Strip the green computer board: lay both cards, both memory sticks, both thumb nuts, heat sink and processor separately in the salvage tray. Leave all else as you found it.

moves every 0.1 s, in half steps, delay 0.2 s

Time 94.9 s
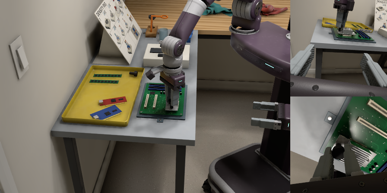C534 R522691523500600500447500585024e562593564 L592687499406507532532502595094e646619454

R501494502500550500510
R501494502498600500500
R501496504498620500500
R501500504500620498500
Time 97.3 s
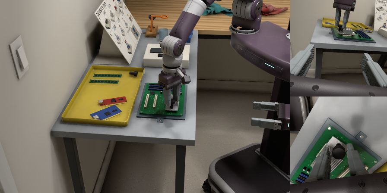C534 R522691523500600500411500454034e562593564 L592687499406507532532502595094e646619454

R501498502500622500500
R501498502498614500466
R500498502498574500500
R500498502500526500500
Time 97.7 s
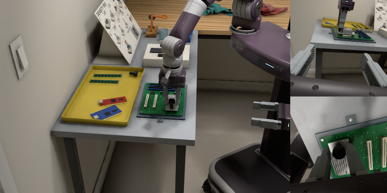C534 R522691523500600500408500538029e562592564 L592687499406507532532502595094e646619454

R501498502
R501498502500492500500
R501498502500450500500
R501498502500406502500
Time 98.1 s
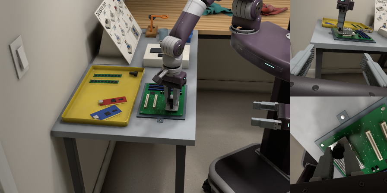C534 R522691523500600500410500544024e561593564 L592687499406507532532502595094e646619454

R501498502500384502500
R501498502500380502500
R501498502500378502500
R503496503500376502500
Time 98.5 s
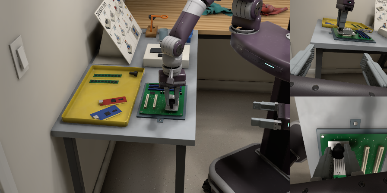C534 R522691523500600499404500474024e561592564 L592687499406507532532502595094e646619454

R503496503500378502500
R503496503500380502500
R503496503500380502500
R503496503500376502500
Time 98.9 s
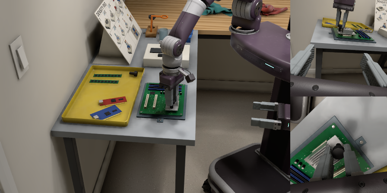C534 R522691523500600500460500408024e561592564 L592687499406507532532501595094e646619454

R503496503500378500500
R503496503500378500500
R503496505500378500500
R503494505502378500500
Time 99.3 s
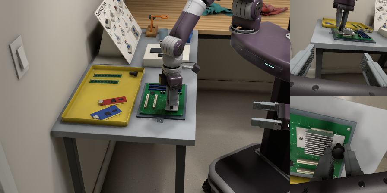C534 R522691523500600499556499417024e562592564 L592687499406507532532502595094e646619454

R503494505502378500500
R503494505502378500500
R503494505501376502500
R503494505500380502500
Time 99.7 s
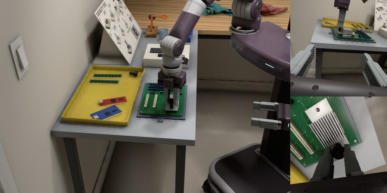C534 R522691523500600499600499491024e561592564 L592687499406507532532501595094e646619454

R503494505500378502500
R503494505501378502500
R501494504501378502500
R501494504500378502500
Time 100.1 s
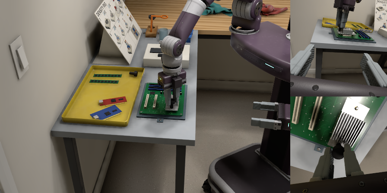C534 R522691523501600499577500563024e561592564 L592687499406507532532501595094e646619454

R501492504500376502500
R501492504500378502500
R501492504500378502500
R501492504500386502500
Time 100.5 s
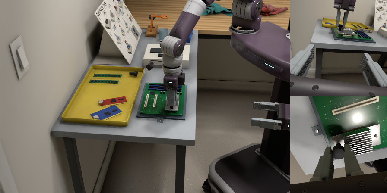C534 R522691523500600500499500600024e561592564 L592687499406507532532501595094e646619454

R501492504500426502500
hold
R501492502500496500500
Re506510508
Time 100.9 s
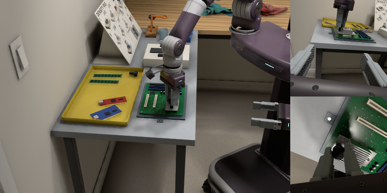C534 R522691523500600500447500585024e562592564 L592687499406507532532501595094e646619454

hold
hold
hold
R501494502500550500510
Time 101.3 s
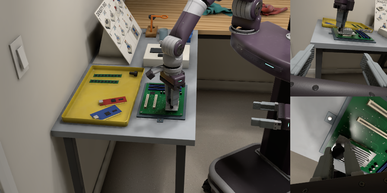C534 R522691523500600500447500585024e562592565 L592687499406507532532502595094e646619454

R501494502498596500500
R501496504498616500500
R501500504500618498500
R500502502500618498500
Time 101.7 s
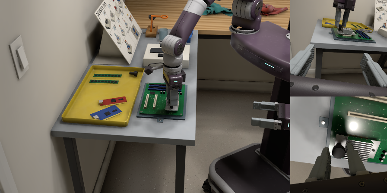C534 R522690523500600499511501599034e562592565 L592687499406507532532502595094e646619454

R500500502500616500500
R501500502500618500500
R501498502500620500500
R501498502500618500500
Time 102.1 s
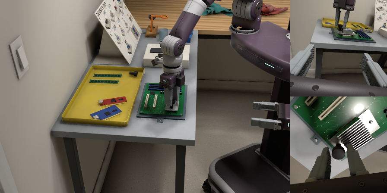C534 R522691523500600500575500566034e562592564 L592687499406507532532502595094e646619454

R501498502498618500500
R501500502498618500500
R501500502499616498500
R501498502499616498500
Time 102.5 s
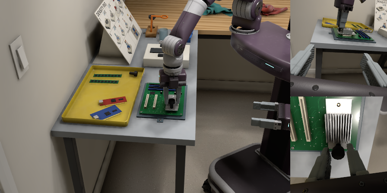C534 R522691523499600500597500474034e562592564 L592687499406507532532502595094e646619454

R500498502500616500500
R500498502500618500500
R501500502498610500466
R501498504498570500500
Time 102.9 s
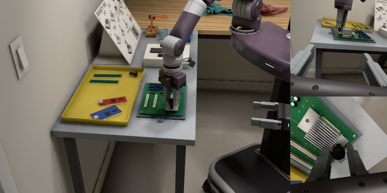C534 R522691523500600500553500415034e562592564 L592687499406507532532502595094e646619454

Re501512504
hold
R501498502500492500500
R501498502500452500500
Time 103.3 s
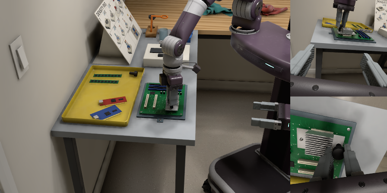C534 R522691523499600500525500403024e562593565 L592687499406507532532502595094e646619454

R501498502500408500500
R501498502500386500500
R501496502500382500500
R501496502502382500500
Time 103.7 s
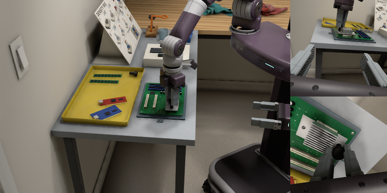C534 R522691523500600499571500430024e562593565 L592687499406507532532502595094e646619454

R501496502502382500500
R501496502500382500500
R501496502500382502500
R503494503500382502500
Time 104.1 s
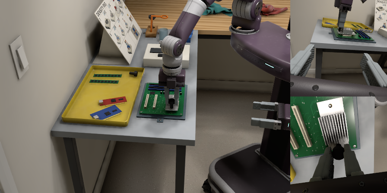C534 R522691523500600500600500509024e562593565 L592687499406507532532502595094e646619454

R503494503500382502500
R503494503500382502500
R503494503500382502500
R503494503500382502500
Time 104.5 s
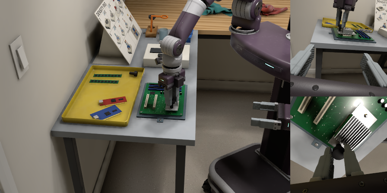C534 R522691523500600500558500581024e562593565 L592687499406507532532501595094e646619454

R503492503500382502500
R503492503500382500500
R503492503500390500500
R503496505500430500500
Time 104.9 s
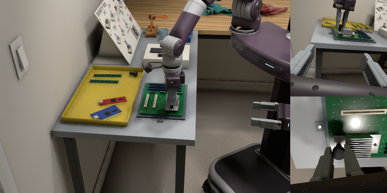C534 R522690523500600500467500594024e562592564 L592687499406507532532502595094e646619454

hold
R500498502500496500500
hold
hold
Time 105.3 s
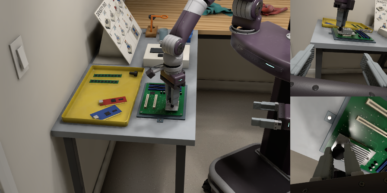C534 R522690523500600500448500585024e562592565 L592687499406507532532502595094e646619454

R501492502
R499482504
R491466514499506506500
R478456532497512514500
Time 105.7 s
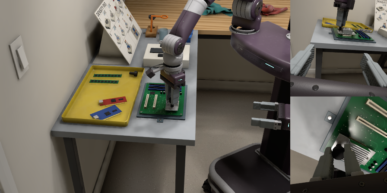C534 R522688523500600500448500585024e562591565 L592687499406507532532502595094e646619454

R462458557496522526500
R447468578496528534500
R438482588495532538500
R433492591497534540500
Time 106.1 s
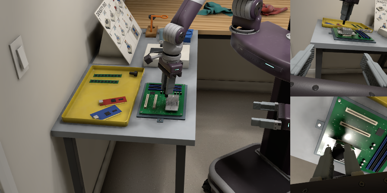C534 R515681533483599498461495592024e565582573 L592687499406507532532502595094e646619454

R433500591497534540500
R435504592497532540500
R435508592495534540500
R437510592495534540500
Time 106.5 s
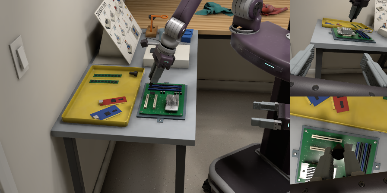C534 R499681555454589503489491599024e567581582 L592687499406507532532502595094e645619454

R437514592497534540500
R437520592497534540500
R443526587497532540500
R449530578495530538500
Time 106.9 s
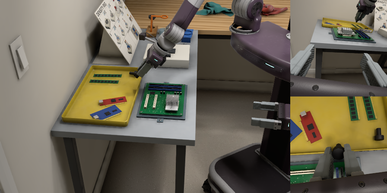C534 R486685574434574514515495599024e569592589 L592687499406507532532502595094e646619454

R464532557496522528500e489560510
R479530536498512518500e482536500
R492520519500506510500e486520497
Re496510499
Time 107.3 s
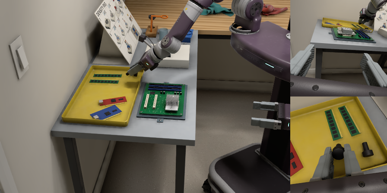C534 R480691584426563522529500596024e567604592 L592687499406507532532502595094e645619454

hold
hold
R500514500
R500528502e485516492
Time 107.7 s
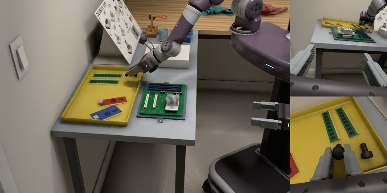C534 R480692584425561523530500596024e566606592 L592687499406507532532502595094e646619454

R501530502e483514492
R501522502e487510493
R502516500e491508496
R502510500500500500516e493506496
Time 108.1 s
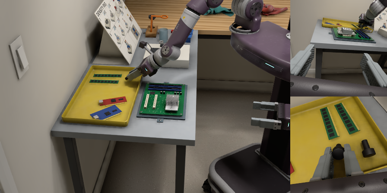C534 R480698584425562523530500595024e563609590 L592687499406507532532502595094e645619454

Re499504498
hold
hold
hold
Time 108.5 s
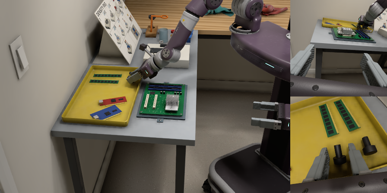C534 R480699584425561523530500595040e563609590 L592687499406507532532502595094e646619454

hold
hold
hold
R507478497500498498500
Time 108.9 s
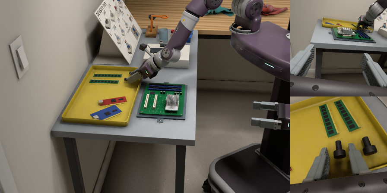C534 R480699584425562523530500595040e563609590 L592687499406507532532502595094e646619454

R513458489502494492500
R530456468505480477500
R549470448507464461524
R558480436507452454500
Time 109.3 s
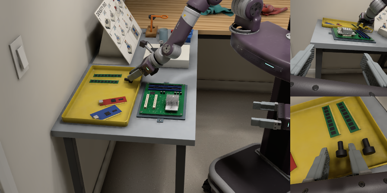C534 R484693579430569518520495598040e564601590 L592687499406507532532502595094e646619454

R559486432502444457500
R559488432498438467500
R559488432491434475500
R556488435488432483500
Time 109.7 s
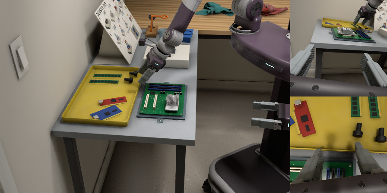C534 R496690565448585494477493597064e564586588 L592687499406507532532502595094e645619454

R556490437484430488500
R554490437481428495500
R554490437479428503500
R553490439477430509500
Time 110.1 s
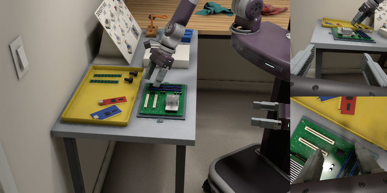C534 R506688553462586466438504578064e566583592 L592687499406507532532502595094e645619454

R553490441474432512500
R551490442471434518500
R550490444468438521500
R544494451473452518500e496534499
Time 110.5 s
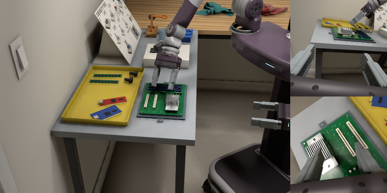C534 R517686538480573435406505534064e570590595 L592687499406507532532502595094e645619454

R538500460480466514500e488522491
R522502476488482507500
hold
hold
